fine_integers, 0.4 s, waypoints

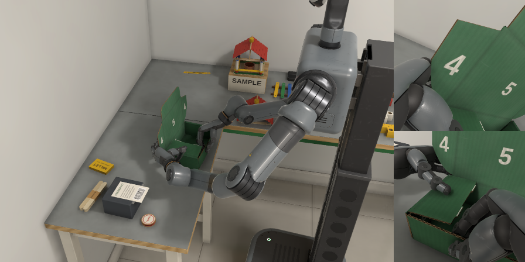R 449 -11 50, 0 50 -87, 100 5 2, 0, tips 17 39 123, 24 53 124, 6 52 124, -13 51 120. L 574 43 80, -4 -96 -26, -100 4 0, 96, tips 18 8 122, 29 -106 124, 6 -107 125, -18 -108 121. Base. Camera 83 1265 1152, 24 -76 -61, -96 -30 -1
44908,-1117,4988,-18789,-19796,-5300,0,1670,3893,12297,2400,5255,12357,560,5188,12429,-1294,5102,12005,57378,4303,8045,13655,-14298,10456,9600,1799,831,12205,2905,-10590,12352,560,-10706,12474,-1803,-10751,12121,0,0,0

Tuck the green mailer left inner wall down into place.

44817,-1150,4334,-18799,-19786,-5164,0,1668,3772,12304,2399,5350,12356,560,5287,12428,-1294,5197,12003,57261,4534,7939,14391,-15226,9806,9600,1599,731,12206,2927,-10597,12371,560,-10663,12406,-1839,-10744,12126,2,1,0
